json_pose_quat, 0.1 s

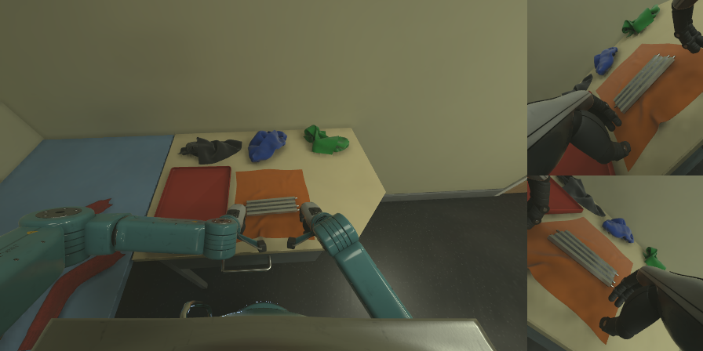R 378 -131 846, 0 0 -100, 100 0 0, 30, tips 15 25 124, 21 69 125, 4 69 125. L 371 73 847, 0 0 -100, -100 0 0, 30, tips 15 -25 124, 21 -69 125, 4 -70 125. Base. Head 0 52. Camera 121 0 1428, 62 0 -78, 0 -100 0
{"right": {"position": [0.378, -0.131, 0.846], "rotation": [0.000, -0.707, -0.707, 0.000], "gripper": 0.030, "thumb": [0.015, 0.025, 0.124], "index": [0.021, 0.069, 0.125], "middle": [0.004, 0.069, 0.125]}, "left": {"position": [0.371, 0.073, 0.847], "rotation": [0.001, -0.707, 0.707, -0.002], "gripper": 0.030, "thumb": [0.015, -0.025, 0.124], "index": [0.021, -0.069, 0.125], "middle": [0.004, -0.070, 0.125]}, "base": [0.000, 0.000, 0.000], "head": [0.001, 0.900]}

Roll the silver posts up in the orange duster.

{"right": {"position": [0.377, -0.131, 0.841], "thumb": [0.015, 0.024, 0.124]}, "left": {"position": [0.369, 0.072, 0.841], "index": [0.021, -0.068, 0.125]}, "head": [0.001, 0.899]}
